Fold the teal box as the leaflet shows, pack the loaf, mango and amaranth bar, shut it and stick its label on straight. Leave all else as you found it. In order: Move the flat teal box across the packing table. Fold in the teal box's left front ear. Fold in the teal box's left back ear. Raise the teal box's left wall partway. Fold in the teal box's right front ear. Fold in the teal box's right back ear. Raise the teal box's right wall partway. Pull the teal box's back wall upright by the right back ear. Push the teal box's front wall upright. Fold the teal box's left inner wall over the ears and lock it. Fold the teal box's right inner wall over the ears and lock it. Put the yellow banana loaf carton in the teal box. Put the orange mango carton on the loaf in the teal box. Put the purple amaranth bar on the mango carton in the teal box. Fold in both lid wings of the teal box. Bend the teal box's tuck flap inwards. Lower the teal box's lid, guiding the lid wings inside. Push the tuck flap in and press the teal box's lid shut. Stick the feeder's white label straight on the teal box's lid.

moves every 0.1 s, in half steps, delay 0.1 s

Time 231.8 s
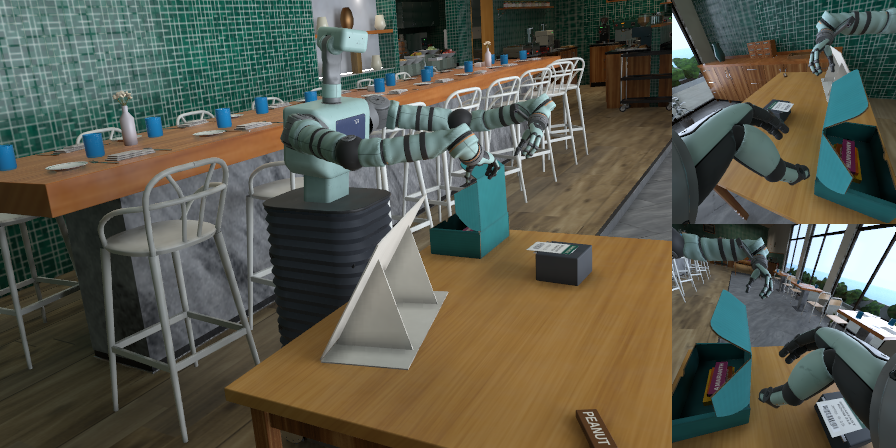C516 R587601692492583556594488532050t513508604i518570605m504570605e501574683 L636600762440578485485507599050t513493604i518430605m504430605e600579832

R497498503
hold
hold
R497516511505504503500 L472518486498510490500
R495536522507508504500e497540503 L450540471496520484500
R494550534505506503500e491558506 L444552475495516489500
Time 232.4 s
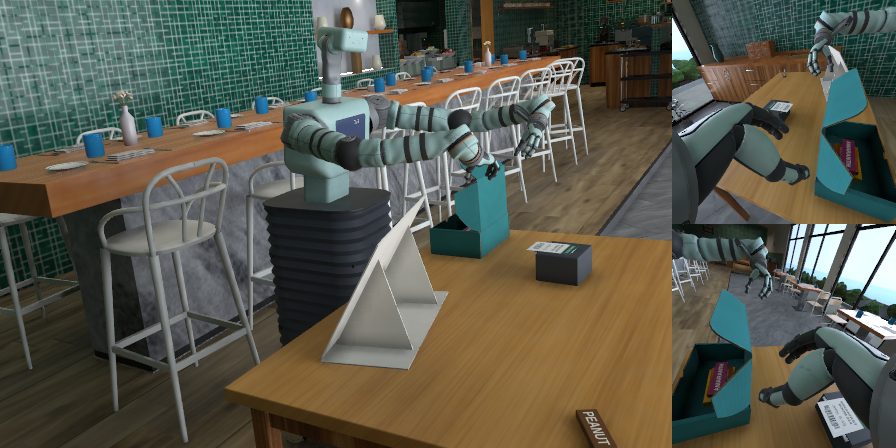C516 R587603693492582557594488531050t513508604i518570605m504570605e500575683 L634602761442580486488508599050t513493604i518430605m504430605e600582832

R492552543504504501500e487556507 L447554484
R492542543506508501500e480544503 L455544493497494505500
R493528537509512502500 L467530498497484511500
R494514524513518503500 L477516499496476517500
R496504516517524502500 L484504500497472521500
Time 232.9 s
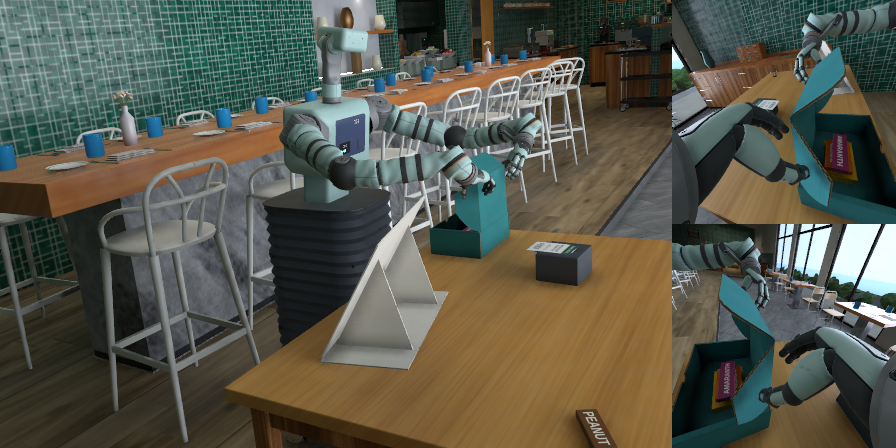C516 R586615703494578562597489523050t513508604i518570605m504570605e494588683 L621615756442580485489511599050t513493604i518430605m504430605e596596838

R495500514519526502500 L485500499495470522500t500499500
R497498513519528502500 L483500498495468522500
R506498525517528502500 L476498487495470520500
R509500535515524501500 L470500479494474516500
R494504532503514489500 L467504492487484499500t502498500
